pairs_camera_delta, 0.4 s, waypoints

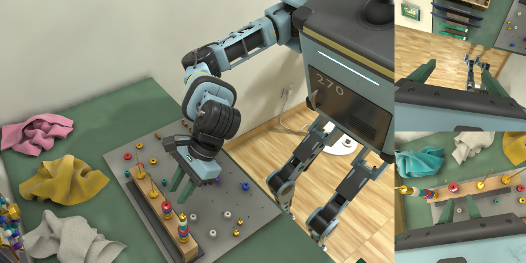R -45 144 713, -43 81 40, -57 -59 57, 29. L 390 93 456, 0 70 72, -57 -59 57, 110. Base. Camera 743, 0 -70 -72

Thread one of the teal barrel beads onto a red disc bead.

R: position x=-48 y=-26 z=+126 rotation rx=+0.2 ry=+0.2 rz=-0.2 grip=-1 | L: position x=+0 y=+0 z=+0 | base forward=+0 left=+0 turn_left=+0.0
